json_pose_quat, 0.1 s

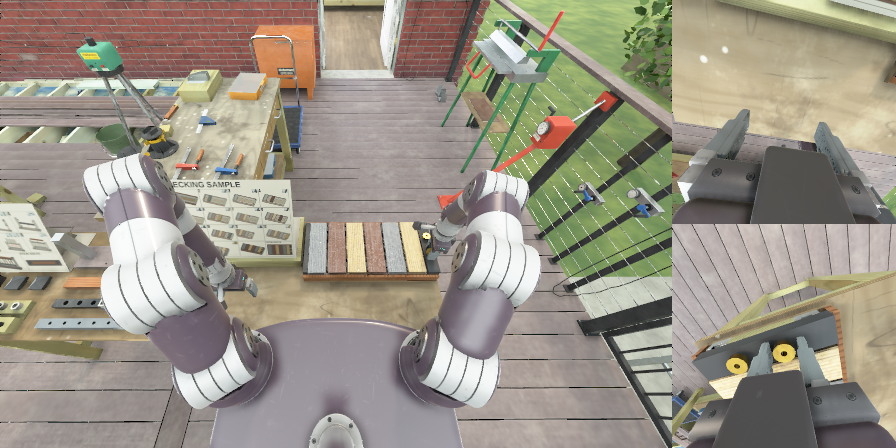R 452 -357 77, 0 0 -100, -99 14 0, 37. L 285 314 115, 1 0 -100, 1 -100 0, 94. Base. Head 0 55. Camera 15 0 882, 57 0 -82, 0 -100 0
{"right": {"position": [0.452, -0.357, 0.077], "rotation": [0.000, -0.656, 0.754, -0.001], "gripper": 0.037}, "left": {"position": [0.285, 0.314, 0.115], "rotation": [0.000, -1.000, -0.003, -0.004], "gripper": 0.094}, "base": [0.000, 0.000, 0.000], "head": [0.000, 0.958]}

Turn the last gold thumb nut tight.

{"right": {"rotation": [0.000, -0.814, 0.580, -0.001]}, "head": [-0.001, 0.958]}
